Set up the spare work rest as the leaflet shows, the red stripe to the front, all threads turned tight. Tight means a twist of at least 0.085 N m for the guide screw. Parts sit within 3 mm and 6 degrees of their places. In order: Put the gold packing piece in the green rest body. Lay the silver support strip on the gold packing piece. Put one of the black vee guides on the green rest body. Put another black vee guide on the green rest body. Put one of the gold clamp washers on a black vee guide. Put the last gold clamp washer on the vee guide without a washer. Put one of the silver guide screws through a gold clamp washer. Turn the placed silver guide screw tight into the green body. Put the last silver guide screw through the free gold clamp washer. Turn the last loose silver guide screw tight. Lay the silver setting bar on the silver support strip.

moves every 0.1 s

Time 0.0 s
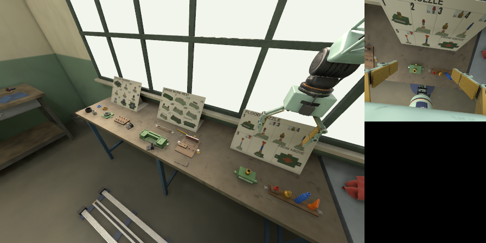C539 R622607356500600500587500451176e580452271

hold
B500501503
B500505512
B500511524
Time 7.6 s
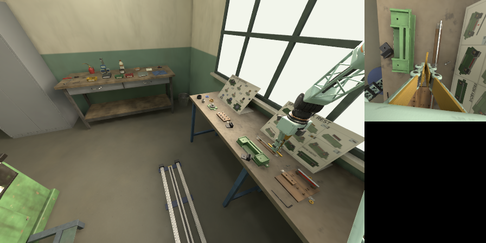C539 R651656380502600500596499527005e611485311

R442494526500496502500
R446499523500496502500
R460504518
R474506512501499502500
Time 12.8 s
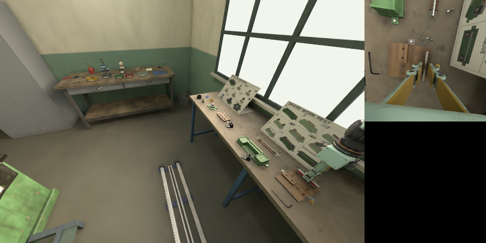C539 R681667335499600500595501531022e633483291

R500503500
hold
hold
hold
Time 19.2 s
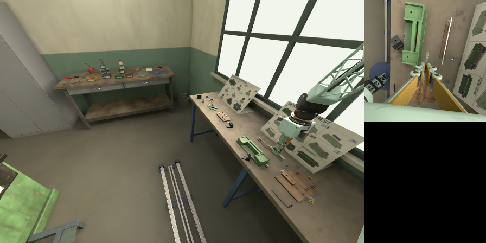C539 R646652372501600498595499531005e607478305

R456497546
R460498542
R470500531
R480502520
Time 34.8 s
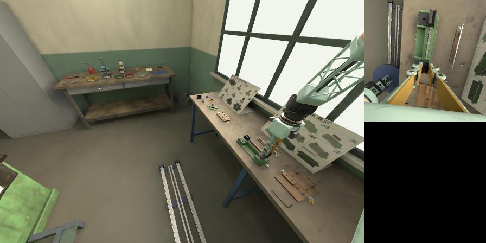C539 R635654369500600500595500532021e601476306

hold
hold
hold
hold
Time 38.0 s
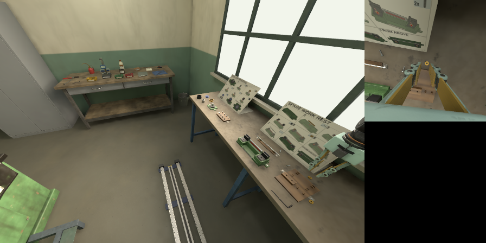C539 R692661340498600501534501406029e637486290

R507505496
R502502500499501498500
hold
hold
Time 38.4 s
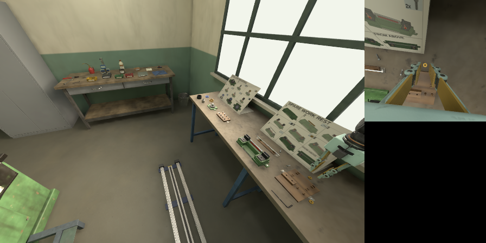C539 R694662340500600500531500405029e638487290

hold
R497508499
R494516498
R493521498
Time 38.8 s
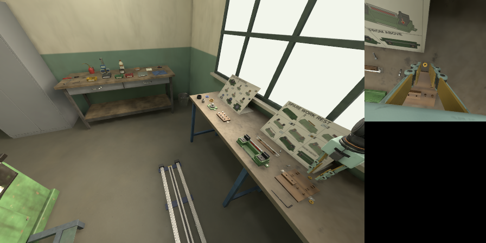C539 R692667339500600500531500405029e639488292

R494520498
R496518499
R499515500
R500508500
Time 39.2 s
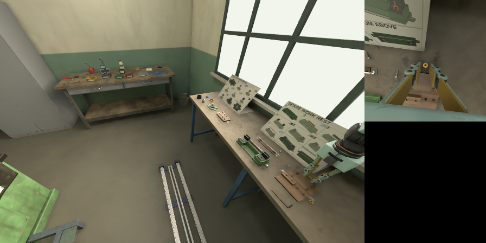C539 R691674339500600500531500405029e641492294

hold
hold
hold
R500501500500500500490
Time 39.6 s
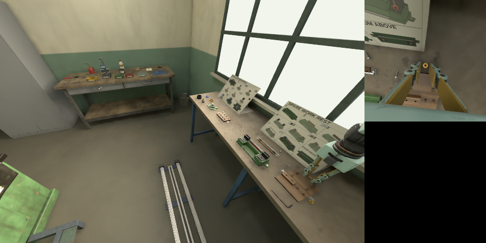C539 R691674339500600500531500405029e641492295

R500501500500500500490
R500501500500500500490
R500501500500500500473
hold
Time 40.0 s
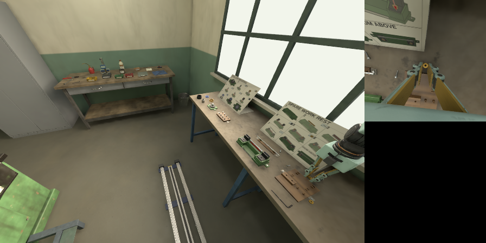C539 R691674339500600500531500405017e641492294

hold
hold
hold
hold
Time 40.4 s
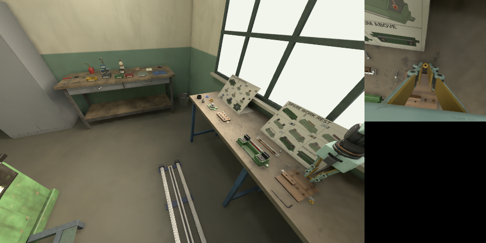C539 R691674339500600500531500405016e641492294

hold
R500494500
R497485501
R484471507500499500500
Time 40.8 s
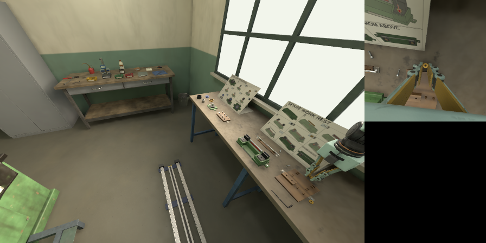C539 R689670339500600500531500405016e640490293

R469461514500497500500
R454460519499496500500
R446465523499496501500
R441473525499495502500
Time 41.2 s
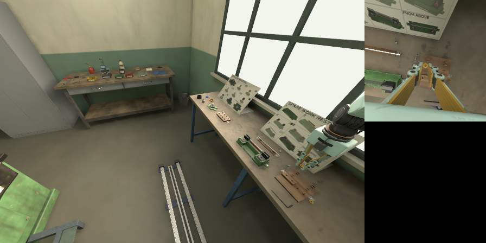C539 R669653348502600500537500407016e622477292

R439479526499495503500
R437488527500495503500
R437496527500495502500
R440506526500495502500
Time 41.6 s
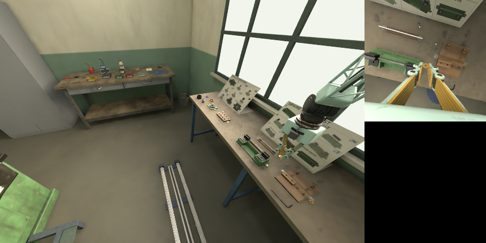C539 R642649360503600500544498410016e604472297

R446514523500496503500
R461518517501497503500
R476516510
R490510504
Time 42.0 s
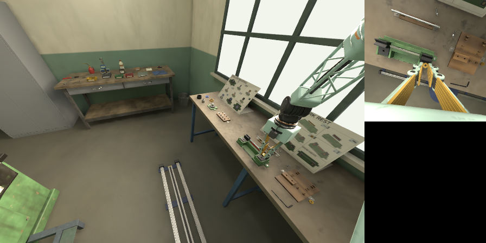C539 R627655366501600499547499412016e596474305

hold
hold
hold
R500501500
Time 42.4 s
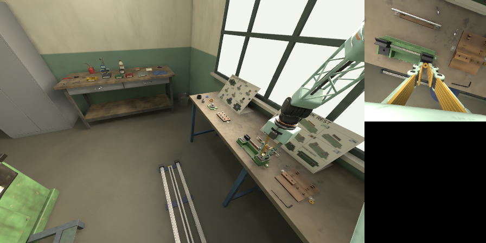C539 R627656366500600500547500412016e597474305

hold
hold
hold
R500510500
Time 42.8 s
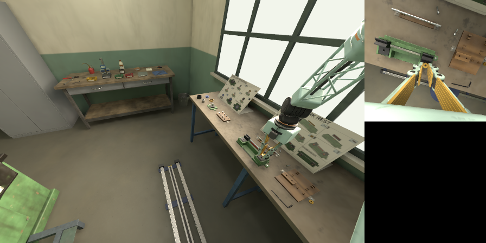C539 R627656366500600500547500412016e597475305

R500519501
R500518501
R500508500500499500500
hold
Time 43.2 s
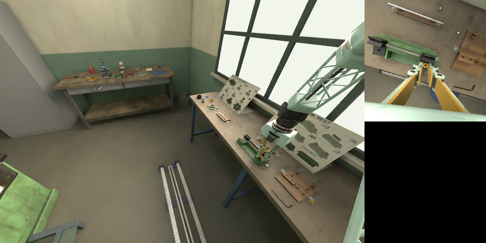C539 R627662366500600500548500412016e599478310

R500501500
hold
hold
R500500500500500500510
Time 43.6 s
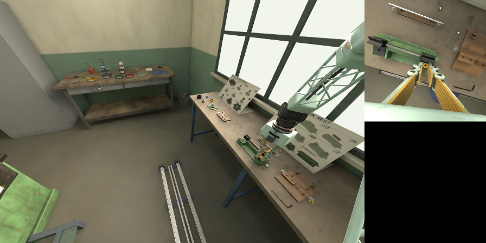C539 R627662366500600500548500412016e599478309

hold
hold
hold
hold
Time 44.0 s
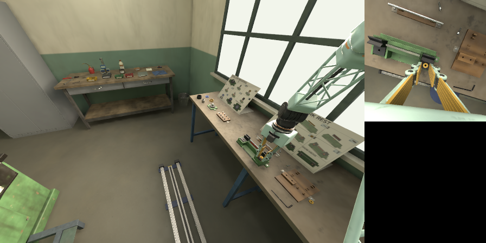C539 R627662366500600500548500412027e599478309

hold
R500488500
R502475497500499500500
R512470482500493500503
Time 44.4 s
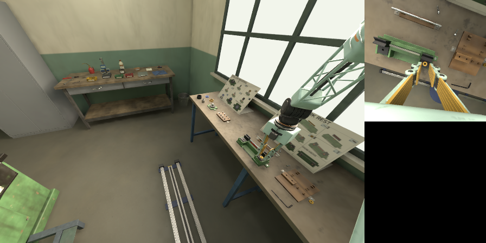C539 R628655365500600500550500413027e598475306

R525476465500485500500
R535484452500480501500
R538490445499477501500
R540498443499476500500
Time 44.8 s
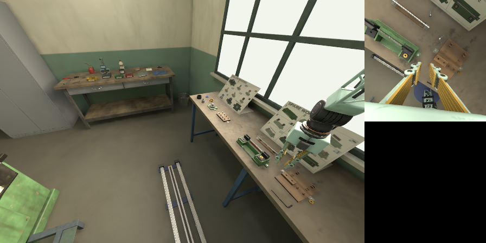C539 R641649347499600501571502430030e603467290

R540504443498476499500
R539510443498476499500
R538516445498477499500
R535521449498479498500
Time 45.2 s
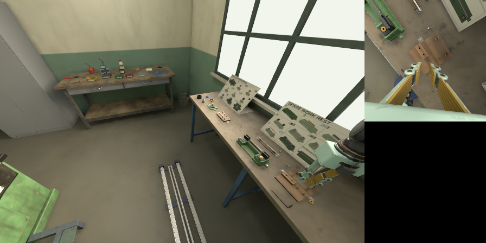C539 R660654320498600502593502463030e616467278

R530523456498482498500
R522521469498488498500
R513517480497493498500
R505510491497496498500
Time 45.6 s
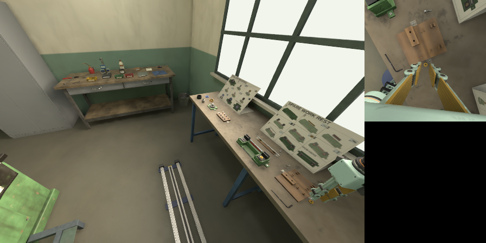C539 R668661308499600502598502479030e628471274

hold
hold
hold
hold
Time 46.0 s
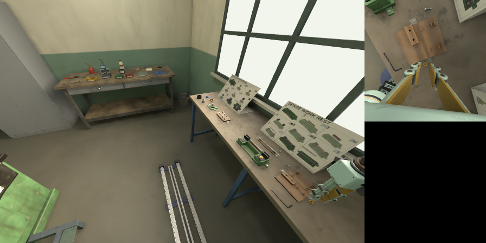C539 R668662308500600500598500480030e628471275

hold
R500504496500492495493
R499508492501485491500
R498514493502485491500
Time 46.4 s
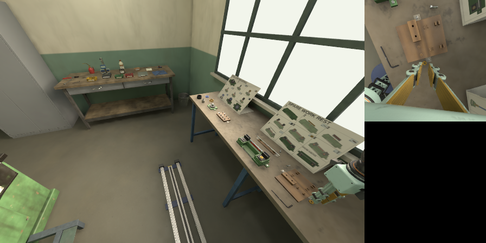C539 R668664306508600502600492494023e627471276

R499519494502487494500
R499521496502490496500
R500518498502495498500
R501512501
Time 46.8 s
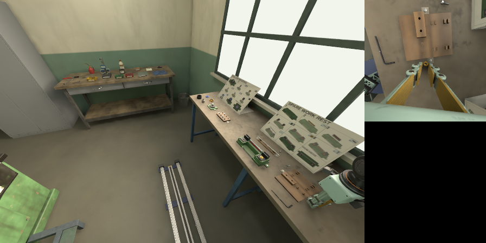C539 R667673304512599506599488506023e631475279

R501506501
hold
hold
R502501500500500500477
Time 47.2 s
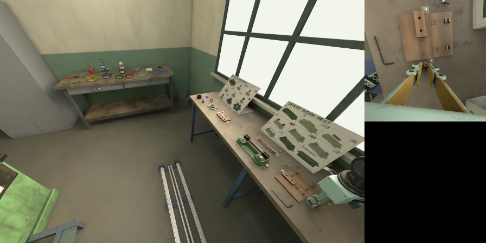C539 R667673304512599505599488505022e632476280

hold
hold
hold
hold
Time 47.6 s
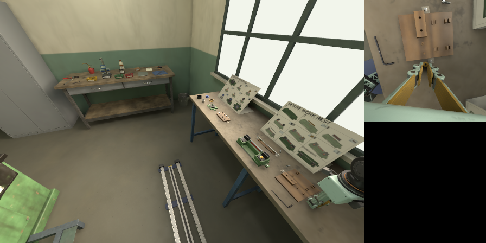C539 R667674304512599506599488506016e632476280

hold
hold
hold
R501494500
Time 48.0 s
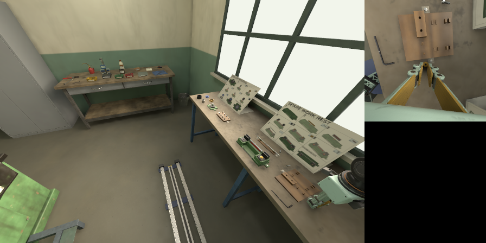C539 R667673304512599506599488506015e632476280

R499486503500502500500
R490476516500507500500
R482470534500513501500
R474469548500519501500
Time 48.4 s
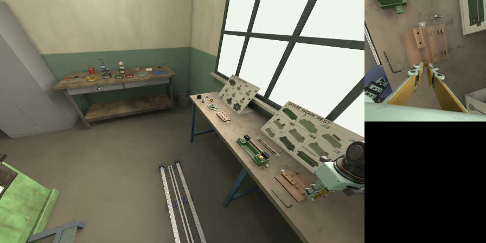C539 R662662314513599504599488491015e622470279

R471473556501521501500
R468478558501522502500
R467481559502523503500
R467485560504523503500
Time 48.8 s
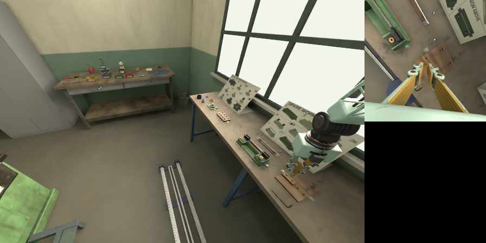C539 R649652339513599500590488457015e605467289

R467487561504523503500
R467490562504523504500
R466493562504524504500
R467497562504524504500
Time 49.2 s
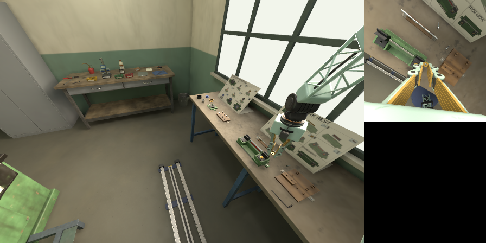C539 R634648366510599499568492427015e595470300

R467500562504523504500
R467504562504523505500
R467507561504522505500
R469512556503520505500
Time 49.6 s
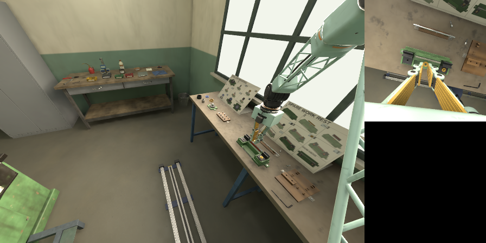C539 R620650392505600498540496408015e589479315

R473516549503518505500
R481516536503513504500
R488513523503508503500
R494507511503504502500
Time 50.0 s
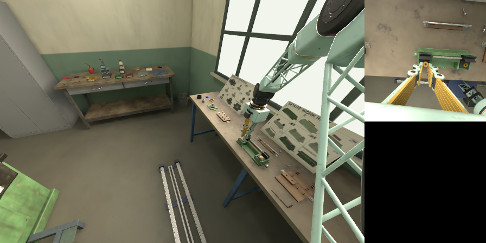C539 R613655406501600499523498403015e587489326

hold
hold
hold
hold
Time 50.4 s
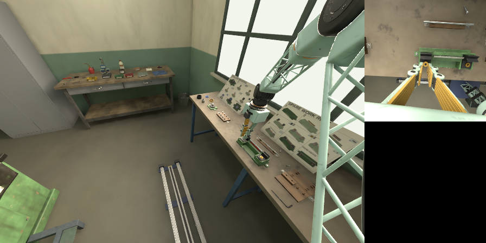C539 R613656406500600500523500403015e587489326

R500511500
R500519501
R501518501
R500507500
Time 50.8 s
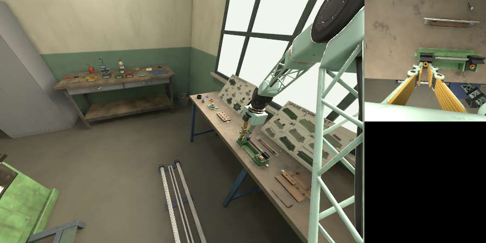C539 R613662407500600500523500403015e588492329

R500502499
hold
hold
R500502500499500500510
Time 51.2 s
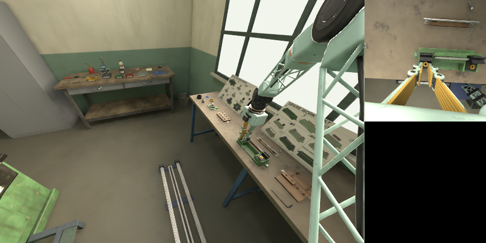C539 R613662406500600500523500403015e588492329

hold
hold
hold
hold
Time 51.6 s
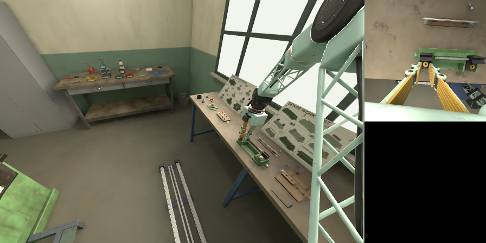C539 R613662406500600500523500403026e588492329

hold
R500488500
R503475498500501500490
R517470488500501500492
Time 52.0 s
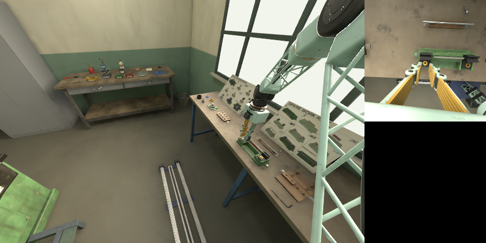C539 R614655406501600500523500403026e588489326

R534477477499501501500
R546485468499502501500
R550489464
R552496462499502499500
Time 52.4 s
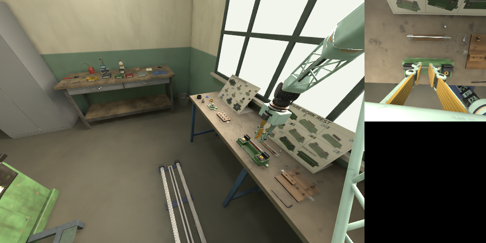C539 R631649393499600501521501402024e597483316

R552500463499503499500
R551505463
R551508463498502499500
R551513463
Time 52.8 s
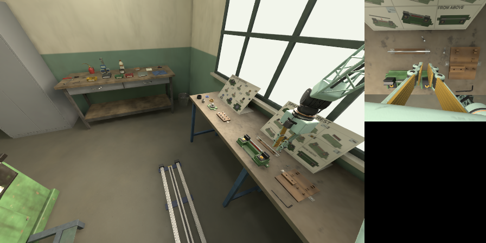C539 R656651375498600501517501401018e611482307

R550517464499502498500
R545520468499502498500
R538521472499502498500
R528520480
